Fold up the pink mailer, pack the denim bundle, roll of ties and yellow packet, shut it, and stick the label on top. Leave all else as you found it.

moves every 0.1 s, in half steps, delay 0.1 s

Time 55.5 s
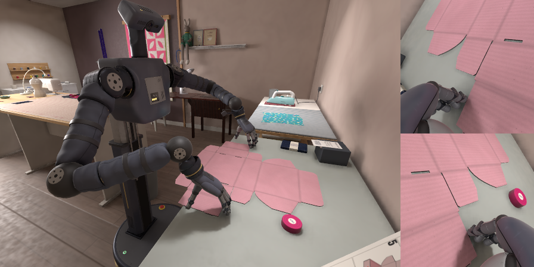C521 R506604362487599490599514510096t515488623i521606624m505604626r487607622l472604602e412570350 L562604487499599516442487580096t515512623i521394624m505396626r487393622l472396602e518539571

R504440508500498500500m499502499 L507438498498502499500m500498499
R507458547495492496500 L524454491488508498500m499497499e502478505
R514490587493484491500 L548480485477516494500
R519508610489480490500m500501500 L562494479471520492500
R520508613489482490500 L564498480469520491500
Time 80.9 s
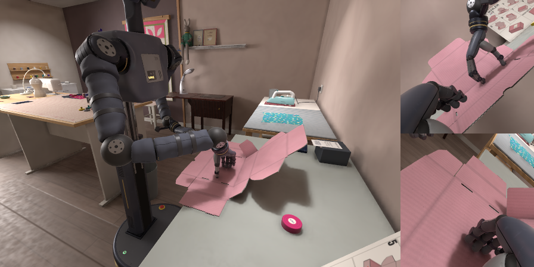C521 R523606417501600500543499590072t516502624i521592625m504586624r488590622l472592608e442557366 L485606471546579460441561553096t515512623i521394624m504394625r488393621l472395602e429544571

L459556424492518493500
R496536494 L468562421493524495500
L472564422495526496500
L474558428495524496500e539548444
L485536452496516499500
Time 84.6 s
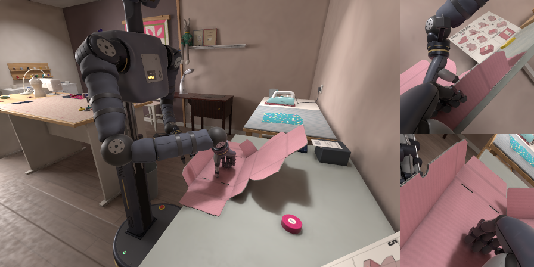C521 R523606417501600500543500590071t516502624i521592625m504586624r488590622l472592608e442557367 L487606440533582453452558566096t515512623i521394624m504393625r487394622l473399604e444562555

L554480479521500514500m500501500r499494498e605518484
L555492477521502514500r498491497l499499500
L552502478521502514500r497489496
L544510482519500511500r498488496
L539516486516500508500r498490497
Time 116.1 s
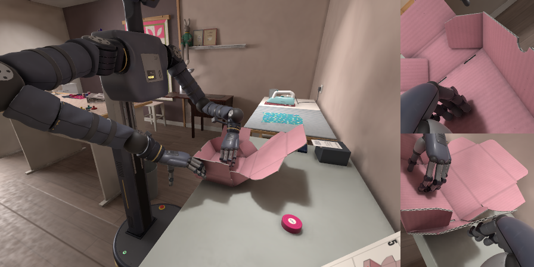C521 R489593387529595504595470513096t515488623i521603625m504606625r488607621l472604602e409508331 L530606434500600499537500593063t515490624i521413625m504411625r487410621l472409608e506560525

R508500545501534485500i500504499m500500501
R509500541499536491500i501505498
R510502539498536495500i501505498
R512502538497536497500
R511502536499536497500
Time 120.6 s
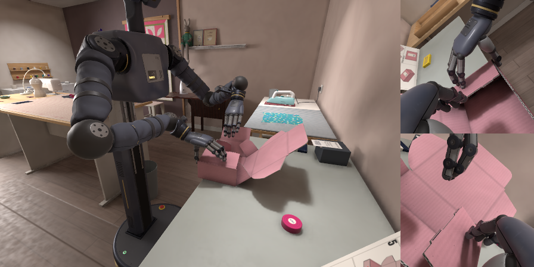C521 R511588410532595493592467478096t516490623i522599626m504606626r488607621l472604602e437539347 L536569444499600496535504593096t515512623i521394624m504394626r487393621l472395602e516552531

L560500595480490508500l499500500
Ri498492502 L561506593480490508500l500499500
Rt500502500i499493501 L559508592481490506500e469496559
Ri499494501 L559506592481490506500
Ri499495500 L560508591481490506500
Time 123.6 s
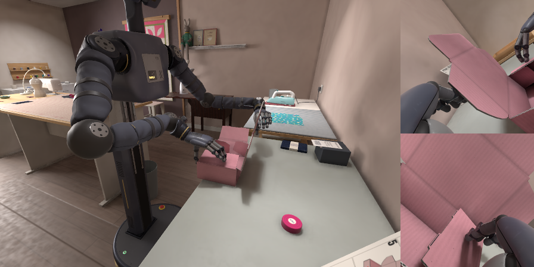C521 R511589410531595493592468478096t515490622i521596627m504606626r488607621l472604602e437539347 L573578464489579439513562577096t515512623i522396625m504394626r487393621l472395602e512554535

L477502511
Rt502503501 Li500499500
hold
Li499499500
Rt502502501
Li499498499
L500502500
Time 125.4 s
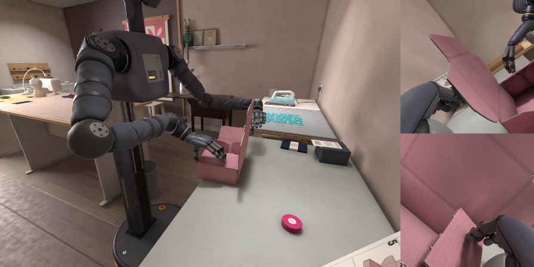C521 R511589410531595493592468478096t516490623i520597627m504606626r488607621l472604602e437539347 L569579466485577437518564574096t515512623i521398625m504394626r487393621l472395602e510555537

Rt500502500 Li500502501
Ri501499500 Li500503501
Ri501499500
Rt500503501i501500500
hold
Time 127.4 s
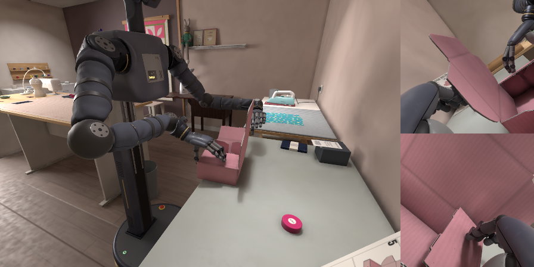C521 R511589410531595493592468478096t515491623i521598626m504606626r488607621l472604602e437539347 L569579466485577438518564574096t515512623i521401626m504394626r487393621l472395602e510555537

R491514507505496521500 L497500508
R487516506505486527500 L497500509500496500500i500497499
R485514501504474525500t500501500i500494501e502462475 L495500509500494500500i500492498
R486512493502466518500t501500501i500496501e492452468 L495500509500494500500i500492498
R486514487502462513500t500498501i500496501m501495501 L497500509500496500500i500494499
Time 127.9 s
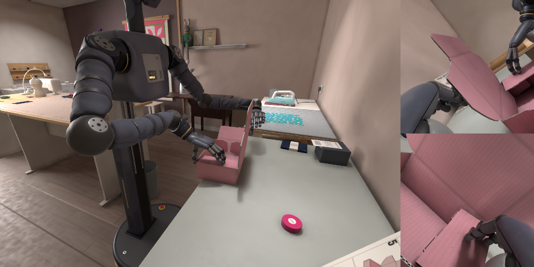C521 R508591411517599497598483486096t515492623i521597626m503611624r488607621l472604602e438535344 L568579468487577437516564575096t515512623i521400626m504394626r487393621l472395602e508556539

R488514485502462513500t500497500m501493501 L498500506500498500500i500497499
R493514485502462511500i500499500m501492501r500497501
R498514482501460511500t500498500m501492502
R498512480501460509500i500501500m501493502r501495502
R498510480501462509500i500508499
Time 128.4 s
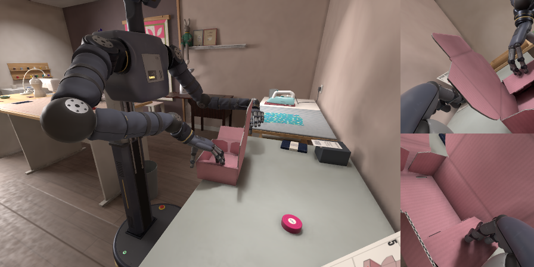C521 R507592408511599501597489521096t515488623i521594627m504608625r487610620l472604602e434523337 L567579469488577437514564575096t515512623i521395624m504394626r487393621l472395602e506557540

R498510480501462509500i500510498m500495501r500495502 Li500499500
R498508487500472506500i500508498r500495502
R498508493i500504499r500495502e512478496
R497508497m499496500
Rm499497500r500495501
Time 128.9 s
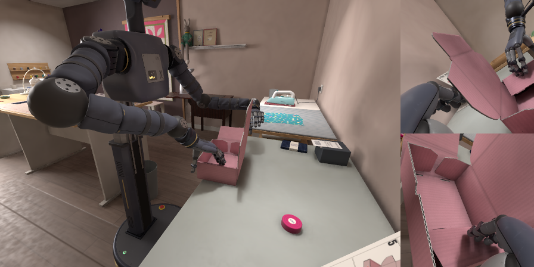C521 R507593405508600503588492546096t515488623i521605625m505605626r487607622l472604602e435514334 L567579469488577437514564575096t515512623i521395624m504394626r487393621l472395602e506557540

hold
hold
Rm499498501
Rm499499501
hold
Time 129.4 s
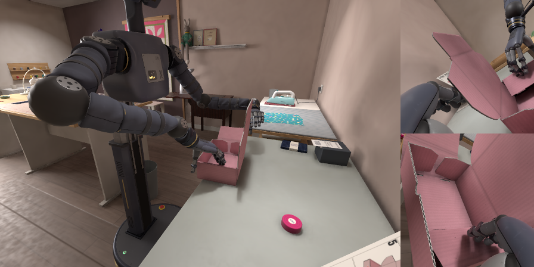C521 R507593405508600503588492546096t515488623i521604625m504604625r487607621l472604602e435514334 L567579469488577437514564575096t515512623i521394624m504394626r487393621l472395602e506557540

Rm499500500
R499506496501498504500t500506502i500494501m500494500r501492501l500496502
R506506494501486504500t500512502i500488501m500489500r501487500l500491505
R511506491499478504500m500489500r500487500l500493504
R515506488499474504500t500511500i500494499m500489500r500487500l500494503
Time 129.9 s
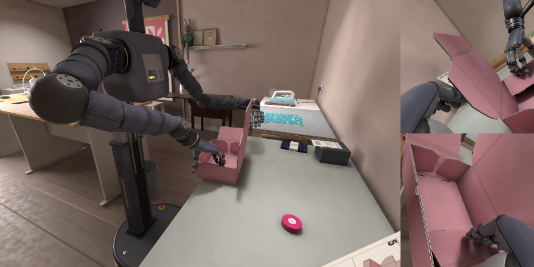C521 R508593404507600504585492552085t515496625i521594627m504598626r488600621l472598606e438510334 L567579469488577437514564575096t515512623i521394624m504394626r487393621l472395602e506557540

R515506488499474502500t500509499i500493499m500503500r500502501l500491503
R516506491499474502500t500508500i500493500r500504501l500494502
R517504493499476502500t500503500i500497500l500496501
R517502493499476502500i500501500m500499500l500501500
R518500491497480501500t500505500i500498500m500496500l500501500
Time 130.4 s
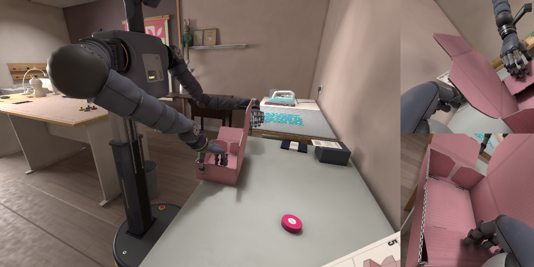C521 R512593402505600506571492570071t515507625i521586626m504600626r488600622l472589609e453495337 L567579469488577437514564575096t515512623i521394624m504394626r487393621l472395602e506557540

R520498492496486499500i500498500
R511500498498488499500t500505500i500497500m500497500l500499500e541466527
R504502499500488500500t500505500i500497500m500497500l500497500e526482517
R503502499501486503500t500505500i500496500m500496500r500499500e514496509
R505502498499488502500i500496500l500497500
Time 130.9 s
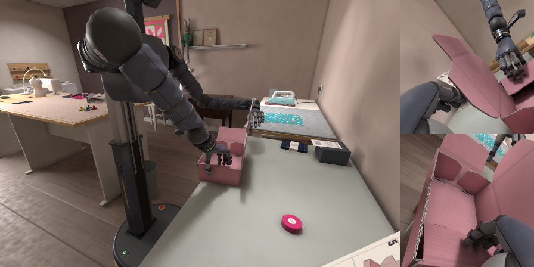C521 R515593401505600505561493579061t515513625i521585626m504595625r488600622l472588609e463486343 L567579469488577437514564575096t515512623i521394624m504394626r487393621l472395602e506557540

R505504498497490501500t500503499i500496500m500496500l500499500e507504505
R507502498497488501500t500493500i500501500m500492500r500487500
R511502499497482501500l500501500
R517502500498476499500m500494500r500489500e522498516
R520504498498476499500m500496500e522504516
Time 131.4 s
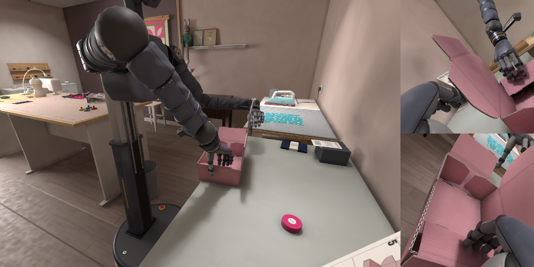C521 R517593401504600505551494586059t515512625i521584626m504587625r488589622l472586609e466485345 L567579469488577437514564575096t515512623i521394624m504394626r487393621l472395602e506557540

R519504500498478499500m500497500e525504519
R515504501496484499500m499497500e518498515
R509504503494492498500e513500511
R506506502493498495500
R504508499493500491500m500499500
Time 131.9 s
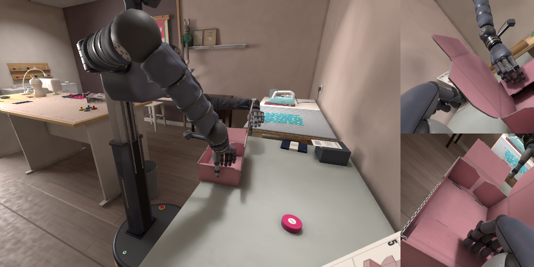C521 R521594401504600502535496593059t515509625i521584625m504583625r488585622l472587609e471485349 L567579469488577437514564575096t515512623i521394624m504394626r487393621l472395602e506557540

R503512499490500486500
R499514497487500483500m500500499
R499510497491500489500m500501500
R501506498496500494500
hold
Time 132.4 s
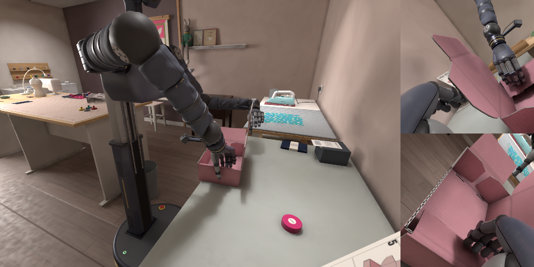C521 R521596401515599494535500594060t515509625i521585625m504584625r488585622l472587609e470487348 L567579469488577437514564575096t515512623i521394624m504394626r487393621l472395602e506557540

R500502500
Ri500499500
hold
hold
hold
hold
hold
hold
hold
Ri500499500
hold
hold
Ri500498500
hold
hold
hold
Ri499499500
hold
hold
hold
hold
Ri500499500
Ri501499500
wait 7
Rm500499500l500499500
R497508497493498489500t500503499m500495500r500495500l500494500
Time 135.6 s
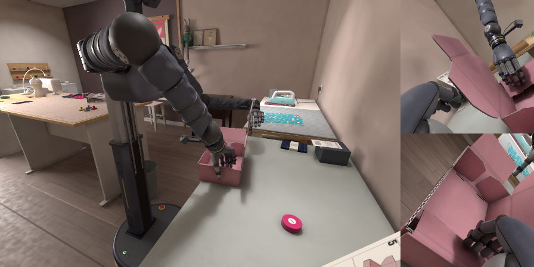C521 R522596401516598494535500594060t515509625i521584625m504584625r488585622l472587609e470487348 L567579469488577437514564575096t515512623i521394624m504394626r487393621l472395602e506557540

R496514494487496476500
R494518494483496471500t500504500m500501500r500495500l500495500
R494518492481496468500t500505500r500495500l500495500
R494518494483494469500r500495500l500495500
R494518492483494471500t500504500r500495500l500495500
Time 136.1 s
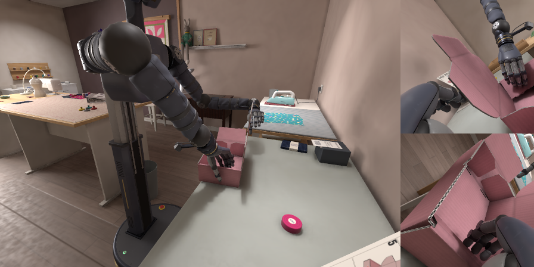C521 R521599400535592484533503594055t515514624i521584625m504583625r488578622l472579609e465492344 L567579469488577437514564575096t515512623i521394624m504394626r487393621l472395602e506557540

R496516492481496470500t500504500r500494500l500495500
R499516491481496470500t500504500r500494500l500495500e465554486
R499514489481496470500t500504500r500494500l500495500e457560485
R498512489482496473500t499503500r500494500l501495500e455560489
R499510491488498481500t500505499i500495500m500498500r500509500l501510500
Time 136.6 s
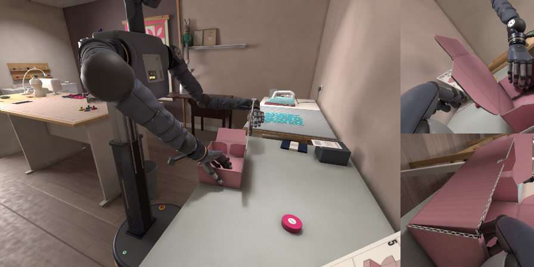C521 R522602397559576473531510595049t515520624i521585625m504584625r488569622l472571609e456505340 L567579469488577437514564575096t515512623i521394624m504394626r487393621l472395602e506557540

Rt501505499i499494500
Rt501506499i499493500m500497500r500508499l500508500
R504500501t501506500i500493500m500496500r500501499l500501500
R502498501t501506499i500492499r500498500l500498500
R502496501t500506499i500491499m500496499l500497500e496502499
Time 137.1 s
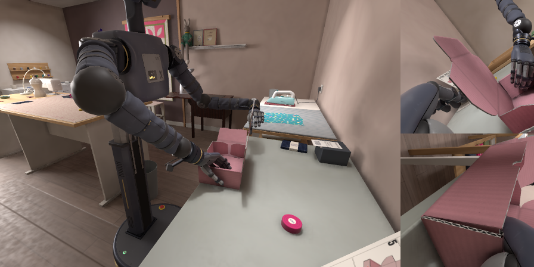C521 R522603396566569470530512595039t516527623i521581625m504581625r488577621l473580609e452510339 L567579469488577437514564575096t515512623i521394624m504394626r487393621l472395602e506557540

R502494501t500506498i500490499m500496499l500497500e492504497
R500494500t500506499m500496500r500498500l500497500e494502498 Li501500500
R500494500t500507499i500492499m500497500e498500499
R500492500t500509498i500493499m500497500r500497499l500498500 Li501499500
R500492500t500511498i500492499m500496500l500497500
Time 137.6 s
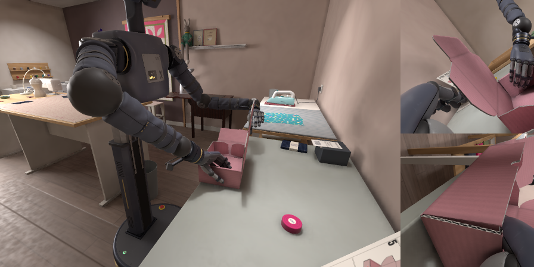C521 R522602396566569470530512594027t516532623i521573625m504575625r488574622l473575609e451511338 L568579469488577437514564575096t515512623i521395624m504394626r487393621l472395602e506557540

R500494500t500511497i500490499r500498500
Rt501511496i499489498m500496499l500497500
R499498502t501512496i499487497m500497499r500499500l500497500
Rt501514495i499486497m500497499r500498500
Rt501516495i500486497m500497500r500498500
Rt501517494i500485497r500498500
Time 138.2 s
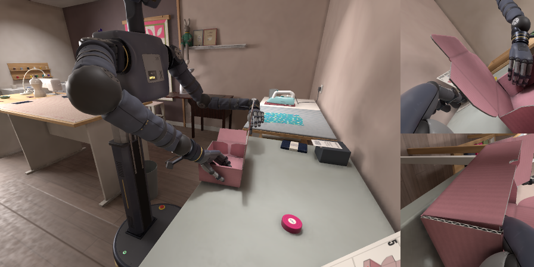C521 R522601396566569470531512594022t516534623i521573625m504570624r488571621l472570609e451510338 L567579469488577437514564575096t515512623i521395624m504394626r487393621l472395602e506557540

Rt502518493i500484496m500496499r500497500
R497500501t502520493i499483496l500499500
R495500502t502521492i499482496m500495499r500497499
Rt502522491r500497499
Rt502523491i499481495m501494498l500499500
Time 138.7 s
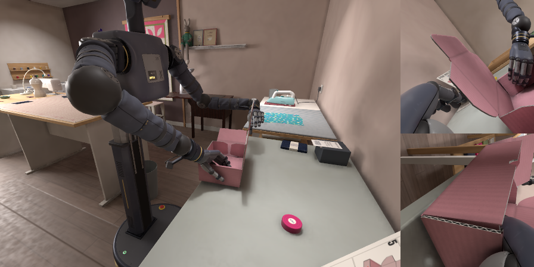C521 R522601396566569470531512594020t516535623i521572625m504569624r488567621l472569609e450510338 L567579469488577437514564575096t515512623i521395624m504394626r487393621l472395602e506557540

Ri499481495
R500498500i500481495r500499500l500498500
R500498500t502522491m500494498
Rr500499500l500498500
hold
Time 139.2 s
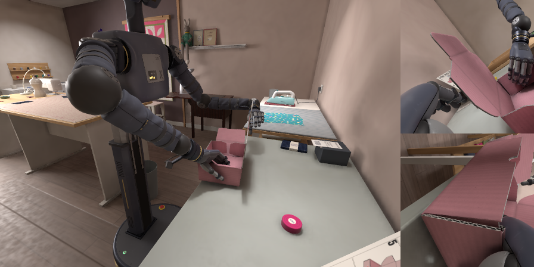C521 R521600396566569470531512594013t516539622i522568625m504566624r488564620l472567609e450509338 L567579469488577437514564575096t515512623i521395624m504394626r487393621l472395602e506557540

Ri499483494m500494498r500499500l500498500
R500498500
R500496500
R500494500m500494499r500498500
Ri499487496r500497500
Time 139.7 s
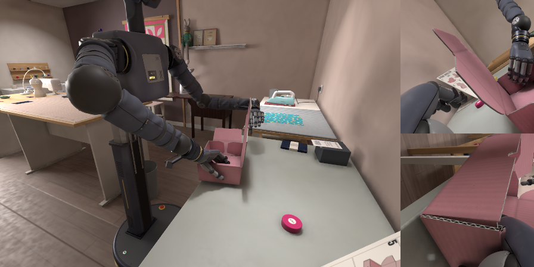C521 R521600396566569470531512594006t515543622i522563624m504564623r488564620l472565609e451509338 L567579469488577437514564575096t515512623i521395624m504394626r487393621l472395602e506557540

R498496499e491504497
R498494499t504522490i499486495m501494498r500496499l500499500e485506495
Rt504526487i498484494m501493497r500495499e491504497
Rt505529484i498483493m500492497r500495498
R499500502t505528484i499483493r500494498
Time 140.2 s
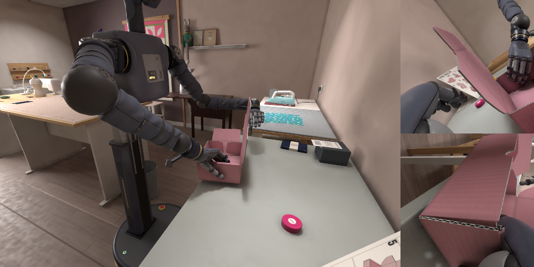C521 R521599396566569470531512594004t515543622i521562624m505563624r488563621l472564609e449509337 L567579469488577437514564575096t515512623i521395624m504394626r487393621l472395602e506557540

Rt506529484i500482493m500491497l500499500
Ri500481493l500498500
Rt505530484
Rt505531483i499481492m501491496
R500506500
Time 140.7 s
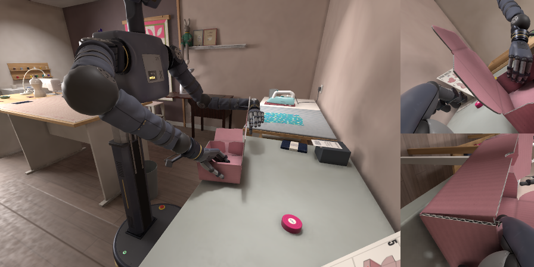C521 R521599396566569470531512594004t515543622i522561624m504562624r487562620l472563609e449510337 L567579469488577437514564575096t515512623i521395624m504394626r487393621l472395602e506557540

R500514500
R500520500
R500520500t503525487i498483493m500492497l500499500
R500520500t502519491i498486495m500494498r501497499
R497522501t503521490i498485495m500493498
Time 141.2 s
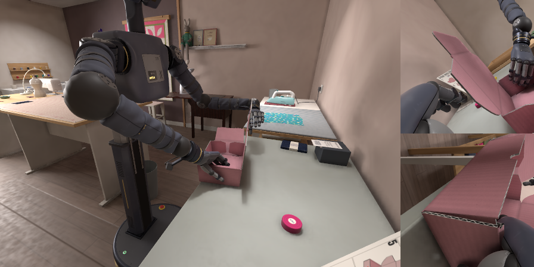C521 R522603396566569470531512594004t516543622i522562624m505562624r487561620l472562609e449513338 L567579469488577437514564575096t515512623i521395624m504394626r487393621l472395602e506557540

R496526499t504526487i499483494m500493497r501496499
R498532499t505533481i499483493m500493497r500498500
R499534497t506535479i499482492m500492496r500498500
Rm500493497
R499532497i500482493r500497499
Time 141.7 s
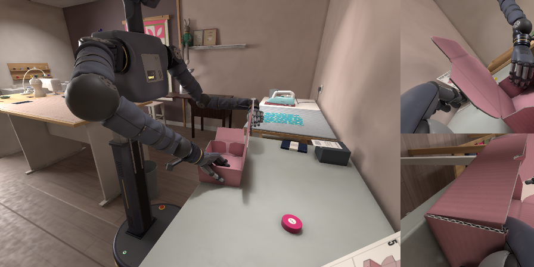C521 R521604397565570470531512594004t513542622i520561624m504561624r488560621l472561609e449514339 L567578469488577437515564575096t515512623i521395624m504394626r487393621l472395602e506557540

hold
hold
L505502498
hold
R499530497 L508502503502496501500t500489501i500507501m500507500r500507500l500505503
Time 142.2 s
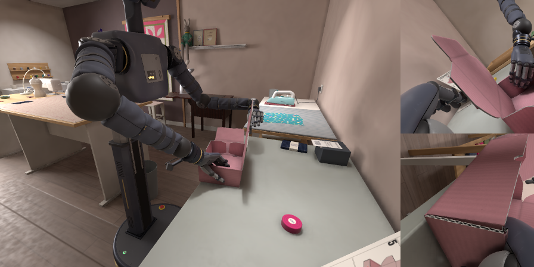C521 R521604397564570470532512594003t513542622i520561624m504561624r488560621l472561609e450513339 L567578469488577437515564575096t515512623i521395624m504394626r487393621l472395602e506557540

R499528497 L514502515502488501500t500484501i500512501m500512500r500513500l500509505
R499524497 L521502537500484500500t500486500i500511500m500511499r500512500
R499520497 L528502567t500489500i500507499m500511500r500512500l501509504
R499518497 L519506585502494501500i500508499m500511500r500505500l501510503
R501516498 L491514586508494501500t500490500i500503500m500503500r500505500l500506502
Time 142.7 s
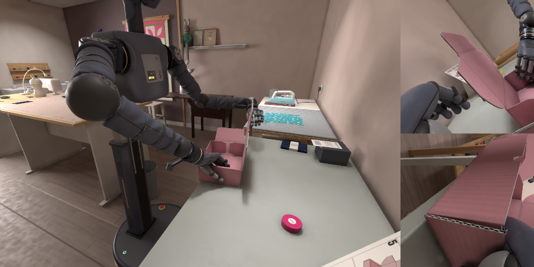C521 R521604396564570470531512594004t513542622i520561624m504561624r488560621l472561609e449513338 L571579480494577436508564576069t515493624i521409626m504409625r487410621l472407608e503556547

R498514499 L457524576515490501500t500498500m500501500r500502500l500503501e439494572
L435528564519488500500t500496500i500502500m500502500r500504500l500501500
L427530559522488499500t501484499i499511500m500507500r500503500l500502500
L423532556522488499500t500502500i500503500m500503500
L425540544519488500500
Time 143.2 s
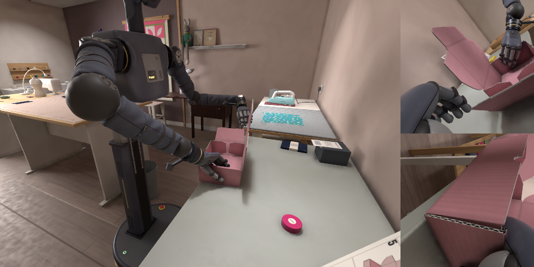C521 R521603396565570469531512594004t513542622i521561624m504561624r488560621l472561609e449513338 L559585498499585447501553585053t515484624i521416626m504415625r487414621l473413609e488555562

L432560519515490501500
L442568490510494501500
L457554464506498502500
L470534445504502501500
L478514435504504501500
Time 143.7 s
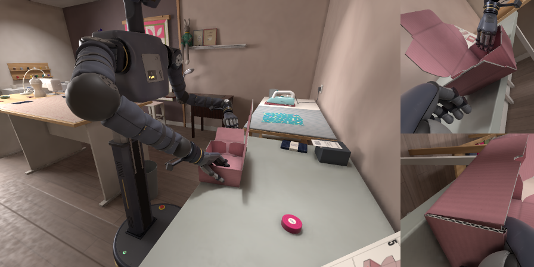C521 R521603396565570469531512594004t513543622i521561624m504561624r488560621l472561609e449513338 L542598501503590457494543590059t515490624i521416626m504416625r487415621l473413609e469556567

R499514497 L482500435503506499500
L486486436503508499500
L487476438506508502500
L489470441508508501500
L490468444506510500500
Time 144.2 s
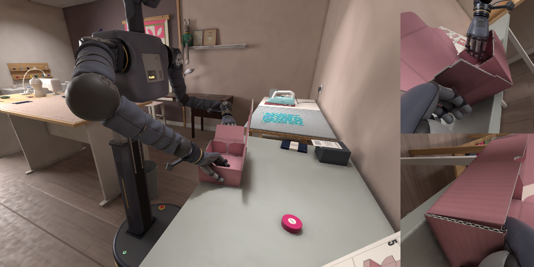C521 R521603396565570470531512594004t513543622i521561624m504561624r488560621l472561609e449513338 L537597485500592460499540592059t515490624i521416626m504416625r487415621l473413609e471559563

L491468448506510500500
L492468451509510499500
L493468453511510499500
L493468453511512499500
L495470454509514499500
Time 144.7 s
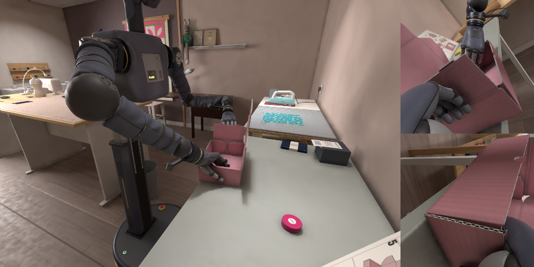C521 R521603396565570470531512594004t513543622i521561624m504561624r488560621l472561609e449513338 L534589472497595468508532594059t515490624i521416626m504416625r487415621l473413609e481559560

L493474453509514499500
R500514500 L494480451510514497500
L492488451508512494500m500496500
L489500452507510492500i500492500m500494500
L489512458508508488500i500490500m500494501
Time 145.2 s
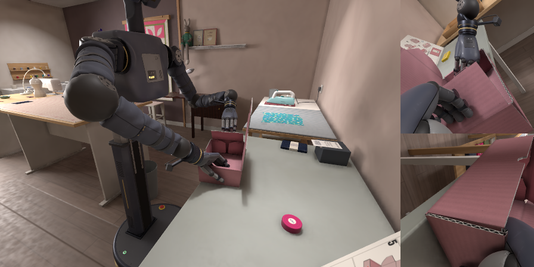C521 R521603396565569470531512594004t514542622i521561624m504561624r488560621l472561609e448514338 L532582461497597477520523595054t515490624i521423625m504419625r487415621l473413609e492559552

L493522466507506486500i500490500m500496501
L495528471507504486500i500491500m500500501
L495532477509502486500m500502500
L495530483510500489500
L499518491
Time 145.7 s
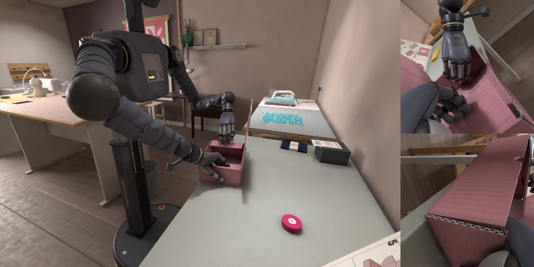C521 R521603397565569469532513594004t513542622i521561624m504561624r488560621l472561609e449513339 L530587453508598484527513595062t515490624i521412625m504415626r487415621l473413609e494561546

Li500503500
Li500504500
L503504499i500504500
L504508499501500498500t500495500i500506500m500505500r500505500l500505500
L511518498501500490500
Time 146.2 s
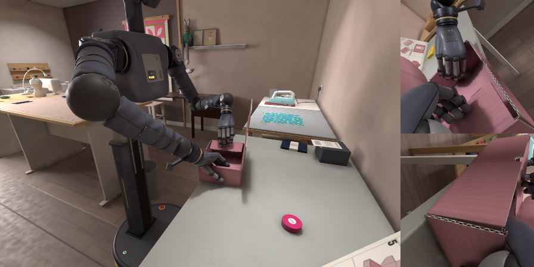C521 R521603397565569469532513594004t513542622i521561624m504561624r488560621l472561609e449513339 L530590452511598486527510596060t515490624i521414625m504416625r487415621l473414609e494562545

L518526498504498482500t500495500i500506500m500505500r500505500l500505500
L518528498505498480500t500496500i500506500m500505500r500505500l500505500
L517528500504500476500t500496500m500505500r500505500l500505500
L518530502504500472500t500496500i500500501m500501500r500505500l500505500
L515530505503500467500t500496500i500499500m500499500r500505500l500505500
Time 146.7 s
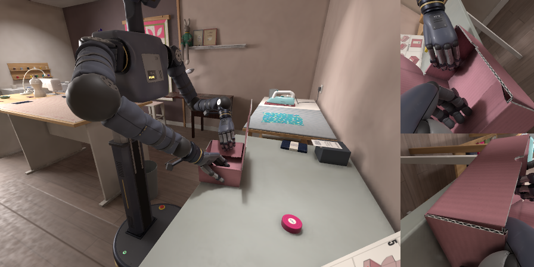C521 R521603397565569469532513594004t513542622i521561624m504561624r488560621l472561609e449513339 L534595452528595489528503596046t515483624i521421625m504423625r487424622l473423609e492563546

L514530507502500465500t500496500i500499500r500505500l500505500
L512528508502500463500t500496500r500505500l500505500
L509524510501502460500t500496500i500501500r500505500l500505500e455508514
L509520510500502462500t500496500i500501500r500505500l500505500
L510518508499502461500t500496500r501500500l500505500
